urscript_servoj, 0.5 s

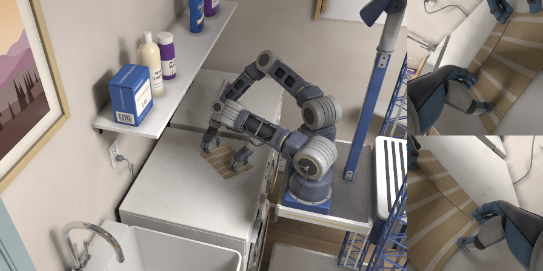R joints 50 80 38 89 -23 25 -70, 675 -256 20, -18 -5 -98, 56 82 -15, 53, tips 13 7 105, 18 72 105, 4 72 105, -11 72 102. L joints -22 85 46 101 77 -83 -10, 520 -174 13, 0 0 -100, -74 -68 0, 53, tips 13 -7 105, 17 -72 105, 3 -72 105, -11 -73 102. Torso joints 731. Camera 259 1223 1377, 23 -73 -64, -96 -29 -1
servoj([0.8761, 1.3899, 0.6706, 1.5460, -0.4002, 0.4398, -1.2282]) # right
rq_move(88) # right
set_thumb([0.013, 0.007, 0.105]) # right
set_index([0.018, 0.072, 0.105]) # right
set_middle([0.004, 0.072, 0.105]) # right
set_ring([-0.011, 0.072, 0.102]) # right
servoj([-0.3783, 1.4910, 0.8087, 1.7694, 1.3378, -1.4421, -0.1809]) # left
rq_move(88) # left
set_thumb([0.013, -0.007, 0.105]) # left
set_index([0.017, -0.072, 0.105]) # left
set_middle([0.003, -0.072, 0.105]) # left
set_ring([-0.011, -0.073, 0.102]) # left
set_torso([0.731])

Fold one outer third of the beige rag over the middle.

servoj([1.0637, 1.4247, 0.7792, 1.6350, -0.4493, 0.4309, -1.3093]) # right
rq_move(86) # right
set_middle([0.003, 0.072, 0.105]) # right
set_ring([-0.011, 0.073, 0.102]) # right
servoj([-0.4032, 1.4772, 0.8439, 1.7865, 1.3677, -1.5131, -0.1279]) # left
set_thumb([0.013, -0.006, 0.105]) # left
set_middle([0.003, -0.072, 0.106]) # left
set_torso([0.733])
